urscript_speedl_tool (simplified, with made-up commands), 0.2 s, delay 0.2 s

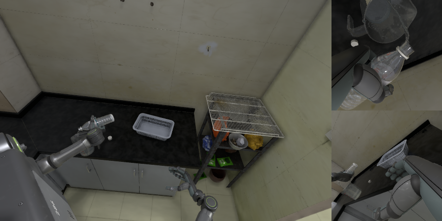R 117 895 387, -97 21 16, 16 0 99, 94, tips 18 0 148, 25 112 149, 5 112 149, -15 113 145, -32 110 129. L -418 808 728, -36 -13 92, 6 -99 -11, 6, tips 16 -35 146, 25 -62 148, 5 -54 146, -14 -65 144, -33 -82 129. Camera 1038, 7 68 73, 99 -10 0

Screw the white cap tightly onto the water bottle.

right: speedl(in_tool([0.000, 0.000, 0.000, 0.00, 0.00, 0.00]), a=5)
right: rq_move(44)
right: set_thumb([0.000, 0.000, 0.000])
right: set_index([0.000, 0.000, 0.000])
right: set_middle([0.000, 0.000, 0.000])
right: set_ring([0.000, 0.000, 0.000])
right: set_little([0.000, 0.000, 0.000])
left: speedl(in_tool([0.000, 0.004, 0.000, 0.08, -0.05, 0.40]), a=5)
left: rq_move(255)
left: set_thumb([0.000, 0.000, 0.000])
left: set_index([0.000, 0.000, 0.000])
left: set_middle([0.000, 0.000, 0.000])
left: set_ring([0.000, 0.000, 0.000])
left: set_little([0.000, 0.000, 0.000])
